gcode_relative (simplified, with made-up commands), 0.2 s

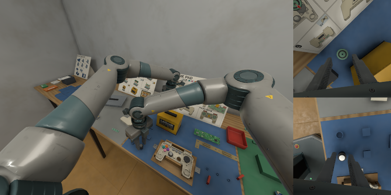R 400 174 35, 0 0 -100, 91 -41 0, 33. L 730 103 61, 0 0 -100, -70 -71 -1, 55. Base. Camera 138 35 545, 77 31 -56, 38 -93 0

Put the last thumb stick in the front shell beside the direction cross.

T1 G91 G1 X-0.2 Y0.5 Z0.3 A-0.1 B0.1 C0.0 S13.0
